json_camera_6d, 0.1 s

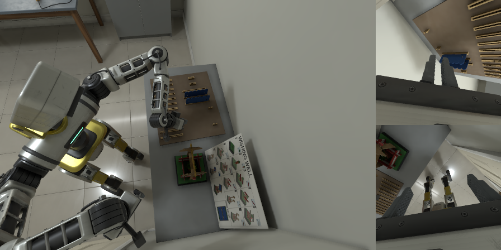R -185 281 605, -4 40 92, -50 78 -36, 110. L -21 -21 987, 50 -1 87, -80 -38 46, 13. Base. Camera 1123, 4 -40 -92
{"right": {"position": [-0.185, 0.281, 0.605], "rotation": [0.863, 0.477, -0.169, -0.504, 0.783, -0.365], "gripper": 0.110}, "left": {"position": [-0.021, -0.021, 0.987], "rotation": [-0.327, 0.923, 0.201, -0.803, -0.384, 0.456], "gripper": 0.013}, "base": [0.000, 0.000, 0.000]}

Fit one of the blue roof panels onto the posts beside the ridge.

{"right": {"position": [-0.185, 0.281, 0.605], "rotation": [0.863, 0.477, -0.170, -0.504, 0.782, -0.365], "gripper": 0.110}, "left": {"position": [-0.030, -0.043, 1.023], "rotation": [-0.355, 0.874, 0.333, -0.724, -0.482, 0.493], "gripper": 0.013}, "base": [0.000, 0.000, 0.000]}
